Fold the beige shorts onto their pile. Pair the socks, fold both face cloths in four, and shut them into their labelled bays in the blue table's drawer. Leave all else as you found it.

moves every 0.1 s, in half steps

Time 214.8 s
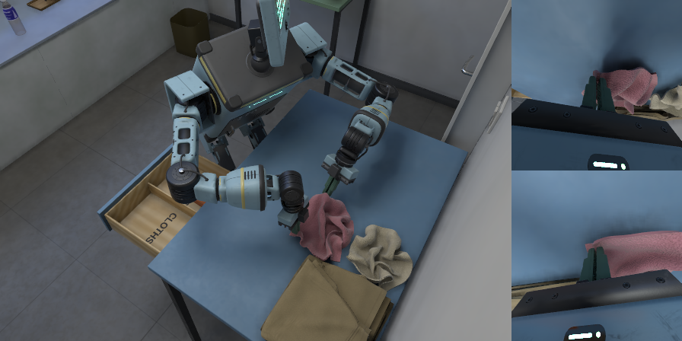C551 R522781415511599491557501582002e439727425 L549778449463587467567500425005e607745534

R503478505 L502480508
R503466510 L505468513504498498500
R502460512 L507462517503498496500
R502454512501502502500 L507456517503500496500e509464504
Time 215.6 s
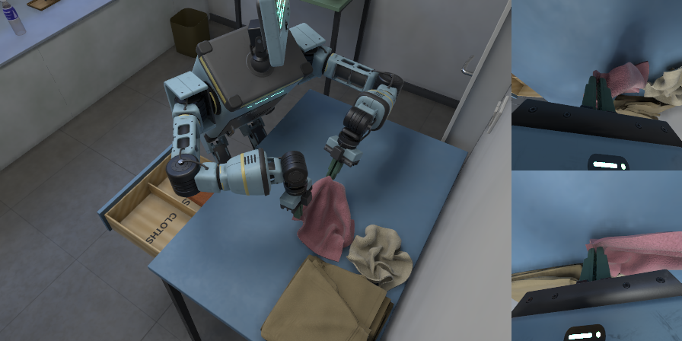C551 R523763420511599492557501582002e441719426 L552762456467590470567499426005e610734535

R508446514502500499500 L510450522503500496500
R508448514 L509450520503500496500
R509448516e513468507 L509450520503498496500
R509450516 L510450522502498495500
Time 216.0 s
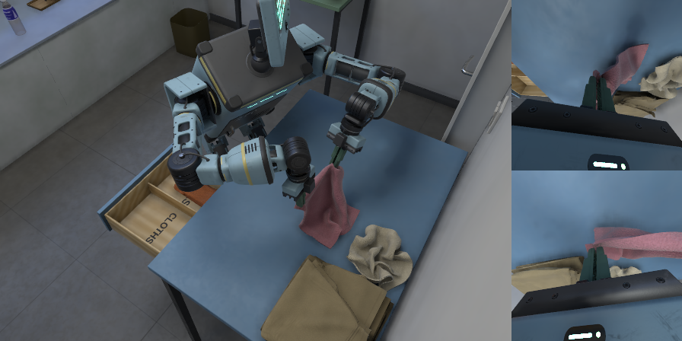C551 R525752423511599493557500582002e443713427 L554751460470591471568499426005e611727536

R509450516499500498500 L512450523502498495500
R510450518496500497500 L512452523504498495500
R510448518 L511450521504498495500
R511448517499502498500 L511452521503498496500
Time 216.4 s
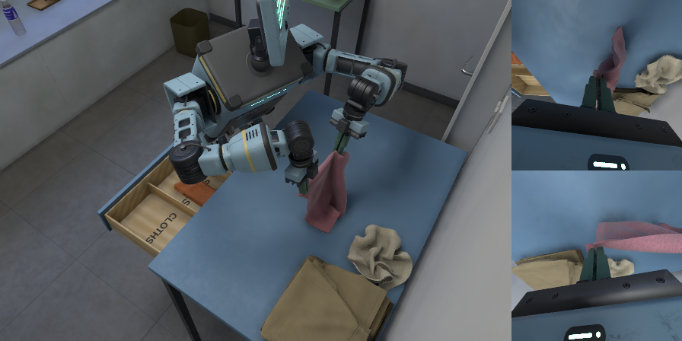C551 R527741427513599491557500582002e446707429 L556740465474593473569498427005e611721538

R511450517498502496500 L512452523503496496500
R511450517 L515450524502496495500
R512450518499500498500 L513450525502498495500
R514450517497500499500 L515452524504498495500
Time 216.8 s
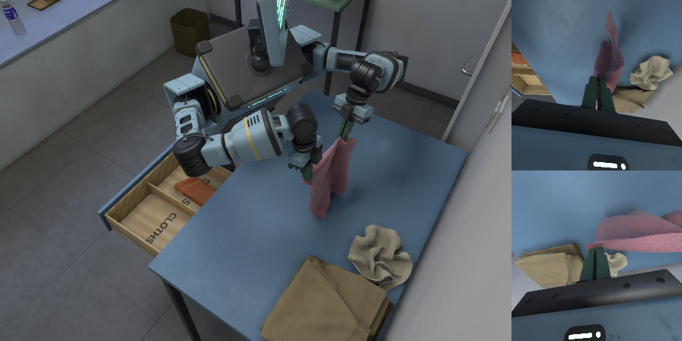C551 R530730431515598491558499582002e449702431 L559730470478594473570496429005e611715540

R514452517496500497500 L515452524504498495500
R513454516e513470516 L514456522503498496500e500468513
R512460514499500498500e513470516 L513462520503496496500
R510468510e511480512 L511468517
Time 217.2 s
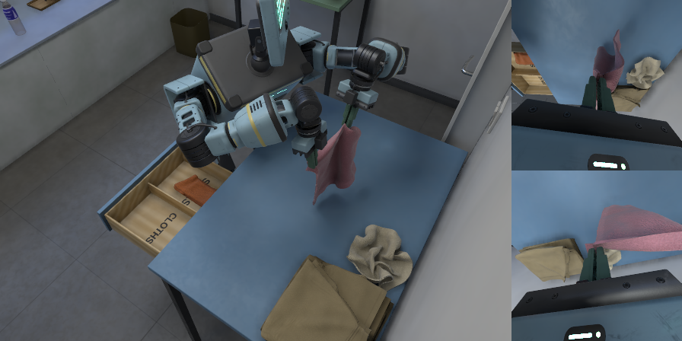C551 R533720435517598489558499582002e453696434 L562720475481595475571496430005e611708542

R507476508497500499500 L508476511501498497500
R504488503 L506488506
L502496504
R498502496
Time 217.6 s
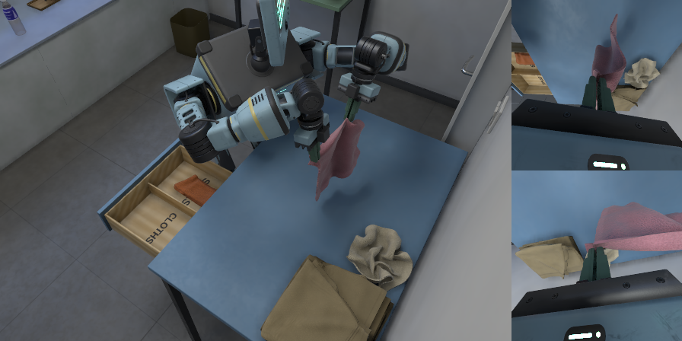C551 R534716436517598489557499582002e455694435 L563717476482595475572495431005e611706543

hold
hold
hold
hold
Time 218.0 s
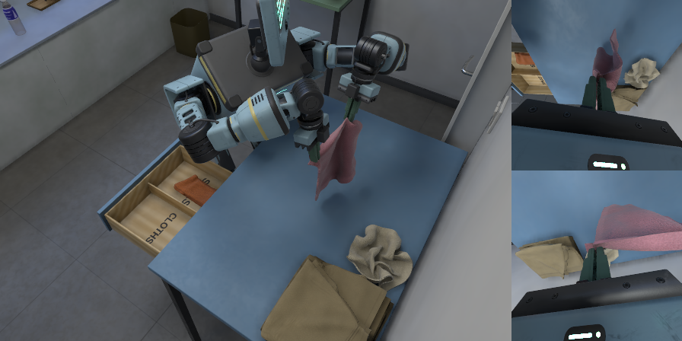C551 R534716436517598489557499582002e454694435 L563717476482595475572495431005e611706543

hold
hold
hold
hold
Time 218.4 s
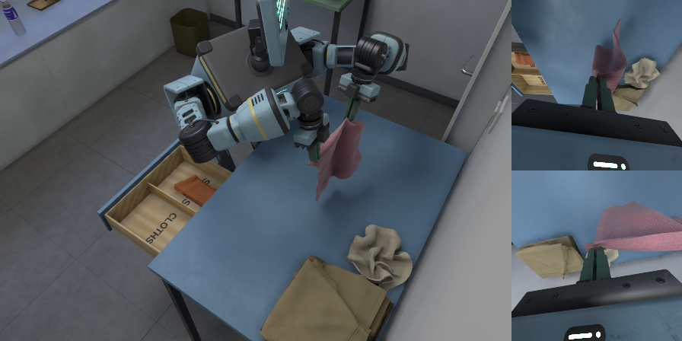C551 R534716436517598489557499582002e454694435 L563717476482595475572495431005e611706543

hold
hold
hold
hold
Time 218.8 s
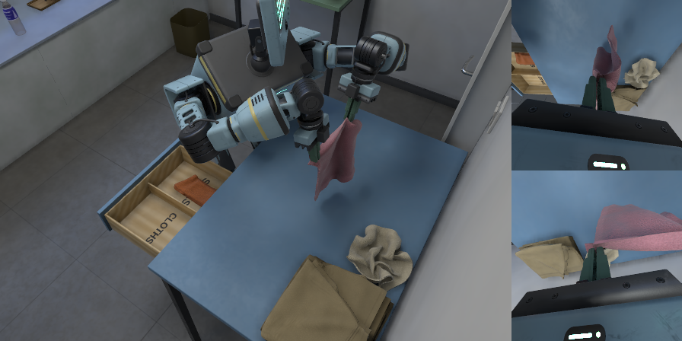C551 R534716436517598489557499582002e454694435 L563717476482595475572495431005e611706543

hold
hold
hold
hold
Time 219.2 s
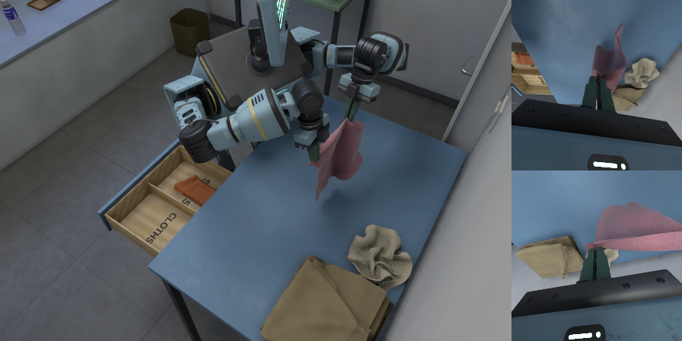C551 R534716436517598489557499582002e454694435 L563717476482595475572495431005e611706543

hold
hold
hold
hold
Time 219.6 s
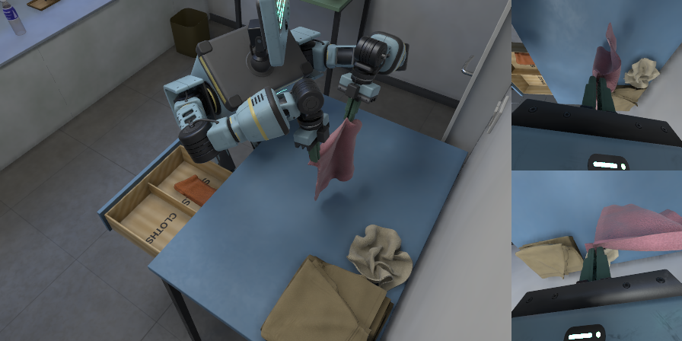C551 R534716436517598489557499582002e454694435 L563717476482595475572495431005e611706543

hold
hold
hold
hold
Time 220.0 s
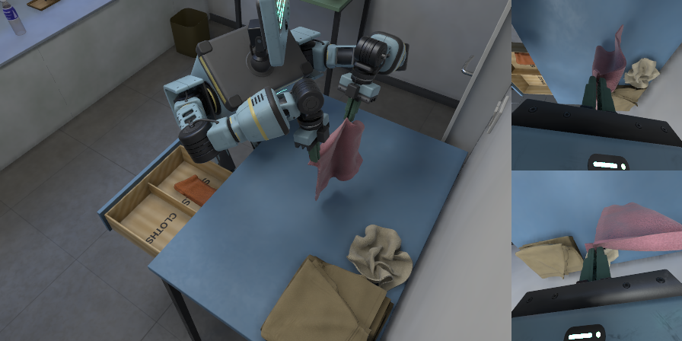C551 R534716436517598489557499582002e454694435 L563717476482595475572495431005e611706543

hold
hold
hold
hold
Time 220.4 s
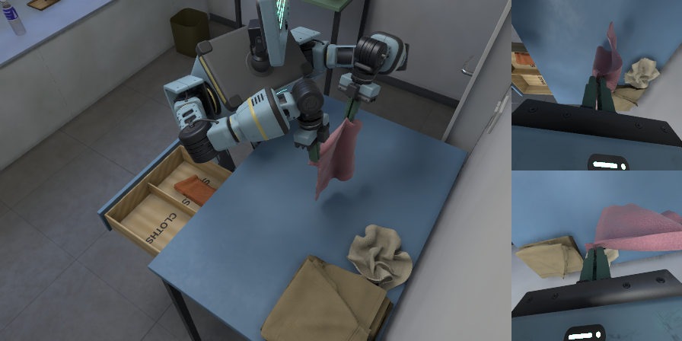C551 R534716436517598489557499582002e454694435 L563717476482595475572495431005e611706543

hold
hold
hold
hold
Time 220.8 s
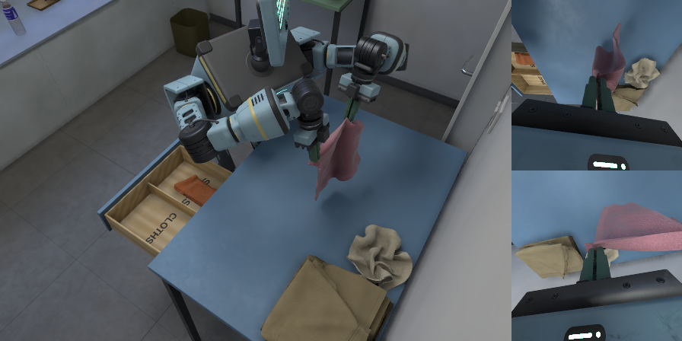C551 R534716436517598489557499582002e454694435 L563717476482595475572495431005e611706543

hold
hold
hold
hold
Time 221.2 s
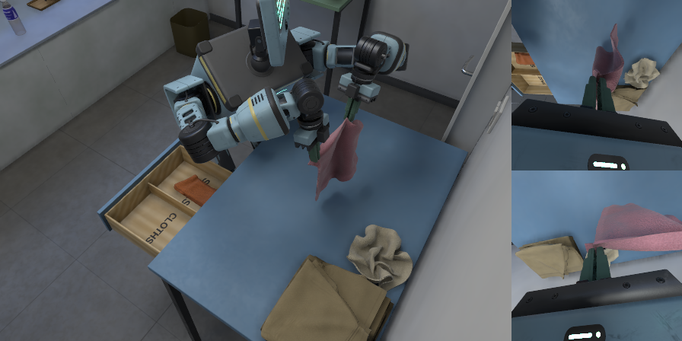C551 R534716436517598489557499582002e454694435 L563717476482595475572495431005e611706543

hold
hold
hold
hold
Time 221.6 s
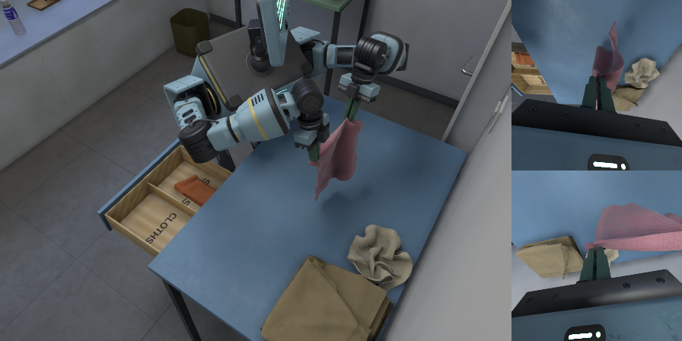C551 R534716436517598489557499582002e454694435 L563717476482595475572495431005e611706543

hold
hold
hold
hold
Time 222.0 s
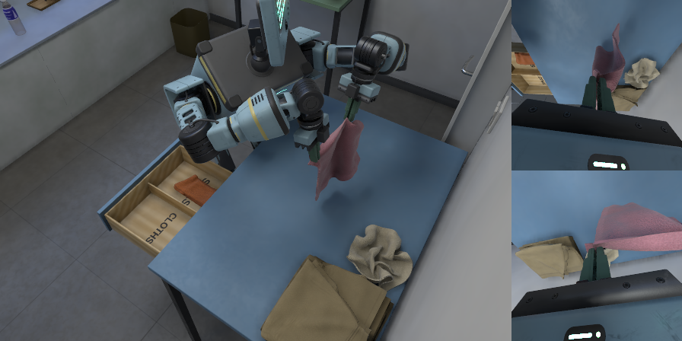C551 R534716436517598489557499582002e454694435 L563717476482595475572495431005e611706543

hold
hold
hold
hold
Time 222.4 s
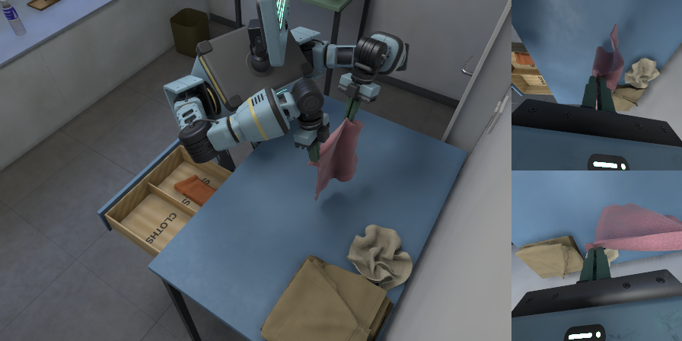C551 R534716436517598489557499582002e454694435 L563717476482595475572495431005e611706543

hold
hold
R513502482 L515502485501500497500e498492501
R529502466496500497500 L529502470e496480505
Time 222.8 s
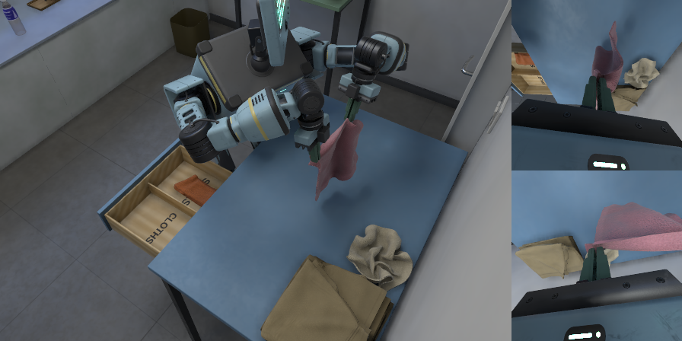C551 R535716435517598489557499582002e455694436 L564717475482595475572495431005e611706543

R543504454495500496500 L543502458500500496500
R551504447494500494500 L551502452497500495500
R555504445493500492500 L551502447497500495500
R551504447491500491500 L549504448496498493500
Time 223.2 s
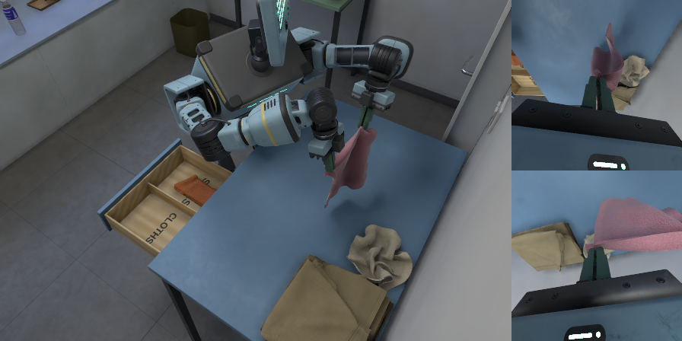C551 R545717425521597486557499582002e463695438 L574717465485595474571492430005e609704540

R544504451491500491500 L543504454498498492500
R535504460493500492500 L536506462498498492500
R527506470493500492500 L526506472496500493500
R520510478493502492500 L519508481496500493500
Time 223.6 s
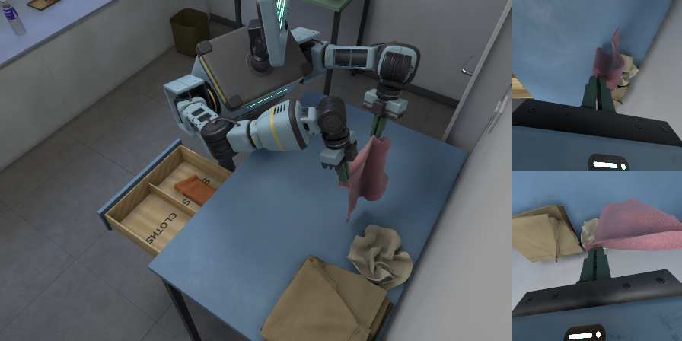C551 R553717417527595482557500582002e468696440 L581718457489595472571488431005e607704537

R509516488494500494500 L509514488
R499526498 L501524497e507506508
R488542504501500502500 L491542505500500500500
R484556509503500505500 L485556510500500504500
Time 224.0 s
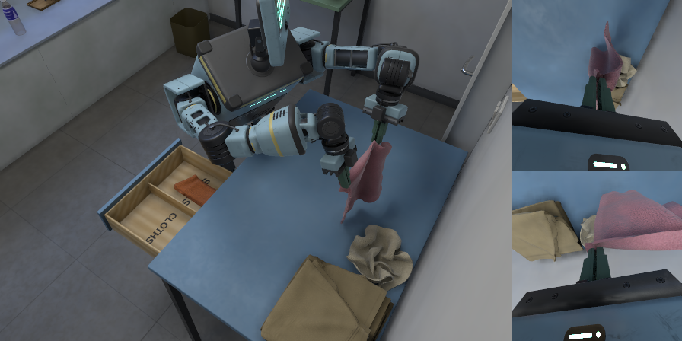C551 R553723416529593479557500582002e466699437 L581723456491595471571486431005e608706538

R480560513503500505500 L482560512501502506500
R476554518505500504500 L477554517500502504500
R469550519506500506500 L472550520500502504500
R467548523504500507500 L467548523498502505500
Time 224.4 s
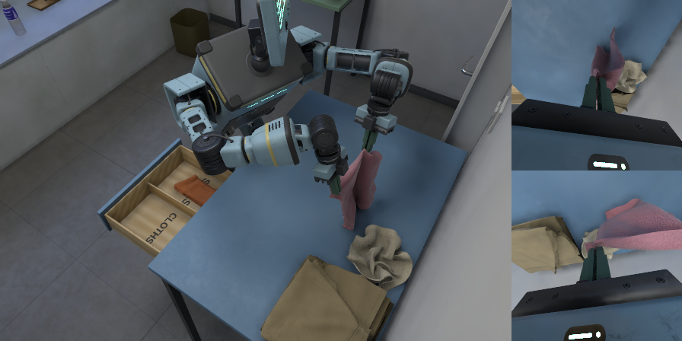C551 R549733419526595482557500582002e461705433 L577734459488595471571488431005e612714541

R463548524503500505500 L464548526501502506500
R460548526503500505500 L461546528501502506500
R456548528506500506500e461514487 L459546529501504506500
R457546530506500506500 L459546529500504504500
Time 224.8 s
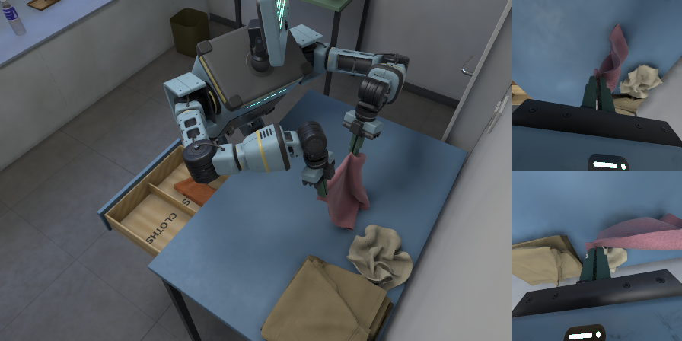C551 R540745425522596484557500582002e453709430 L568746466483594471570491429005e614720544

R457544530503502505500 L459546529500502504500
R456542528503500505500 L459542529499502507500
R456544528504500507500 L459544529499502507500
R458544527504500507500 L461542528501502506500
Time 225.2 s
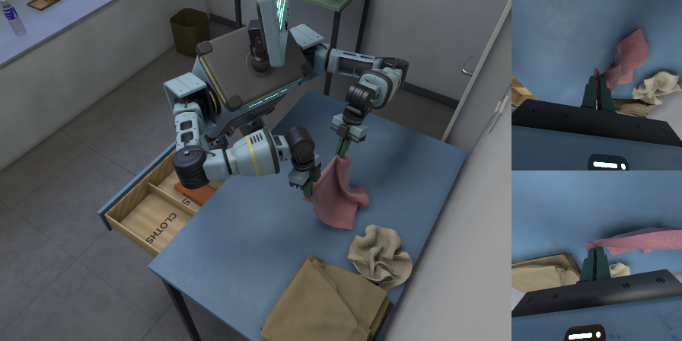C551 R531755432518597487557500582002e446713427 L559755472478593471569494428005e616727546

R461542525503500505500 L462542527501502506500
R463542524504500503500 L463542524498502505500
R463542524504500503500 L463544524498502505500
R461542525503500505500 L464542526498502505500
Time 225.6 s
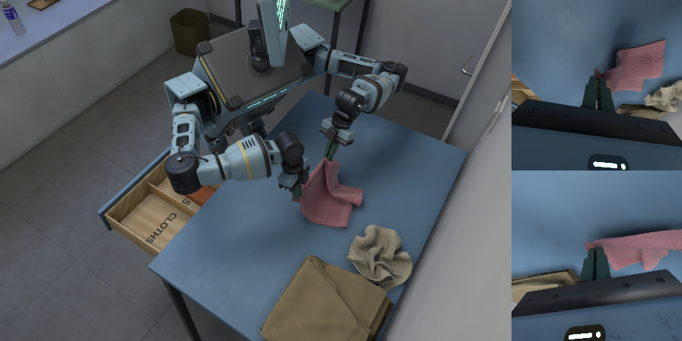C551 R523764437516598489557500582002e440717426 L551764477474592471569496427005e617733548

R461540525 L464542526498502505500
R464540526502500504500 L466540525499502507500
R463538524502500504500 L465538524498502508500
R465536524502500504500 L465536524497502506500e500520509
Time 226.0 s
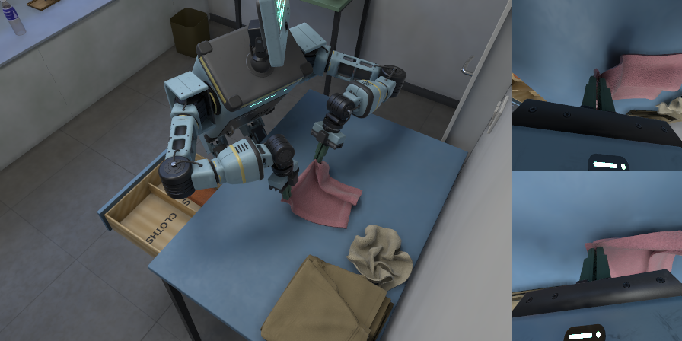C551 R515773443513599490557500582002e434721426 L543773483469590469568499427005e617739550

R465534524504500503500 L466534525498502505500
R467530523502500504500 L468530524498502505500
R468528522502500504500 L468530522498502505500
R470524521e482508501 L472526520497500504500
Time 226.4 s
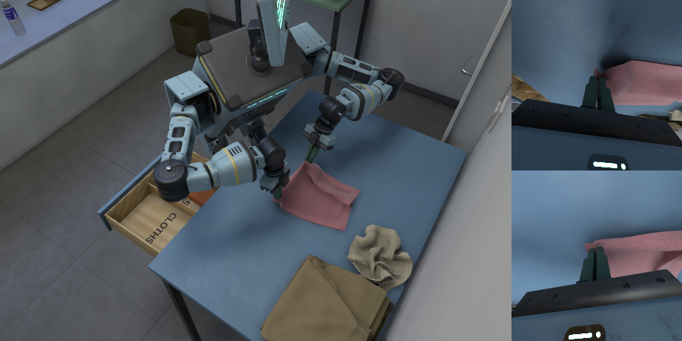C551 R508779448511599492557500582002e430725425 L536780488465588468567500426005e616743551

R471522518e480506502 L474522519
R476518515e482506501 L476518518498500501500
R482512512e488504502 L482512512
R487510509e491504500 L487510509499502503500
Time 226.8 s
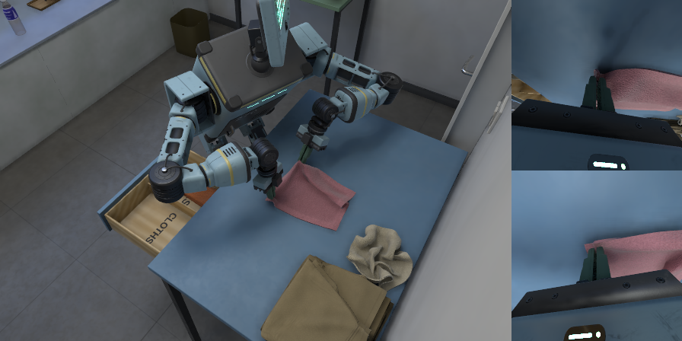C551 R503783451511599492557500582002e426726426 L531784491464587467567499426005e615747550

R493504504
L499504503
hold
hold
R500502500
